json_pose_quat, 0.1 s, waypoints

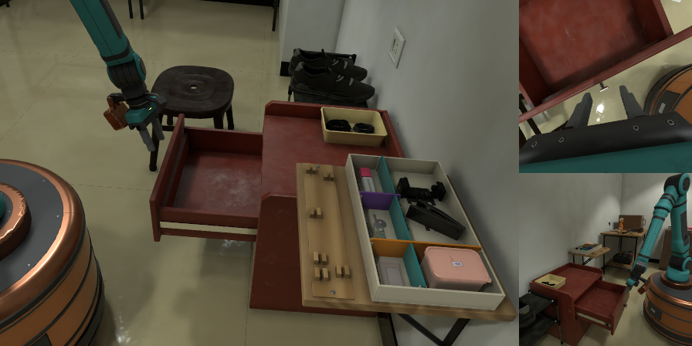R 411 366 477, 28 -7 -96, -25 -97 0, 50. Base. Camera 691 -646 1209, 3 78 -63, 100 3 8
{"arm": {"position": [0.411, 0.366, 0.477], "rotation": [0.017, 0.981, -0.126, 0.147], "gripper": 0.050}, "base": [0.000, 0.000, 0.000]}

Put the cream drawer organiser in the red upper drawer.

{"arm": {"position": [0.447, 0.348, 0.515], "rotation": [0.032, 0.951, -0.288, 0.106]}, "base": [0.000, -0.001, 0.000]}
